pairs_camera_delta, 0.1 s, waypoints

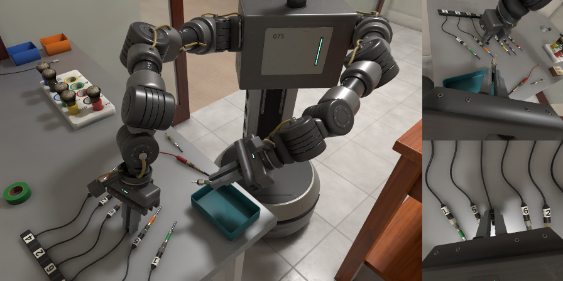R -181 191 727, -18 88 44, -83 -37 42, 10. L 10 89 720, -84 44 32, -17 -77 61, 7. Camera 645, 0 -74 -67

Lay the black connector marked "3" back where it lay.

R: position x=+2 y=+0 z=+0 rotation rx=-3.3 ry=-1.4 rz=+1.5 grip=-10 | L: position x=+0 y=+0 z=+0 rotation rx=+0.7 ry=+0.0 rz=-0.2 grip=-7
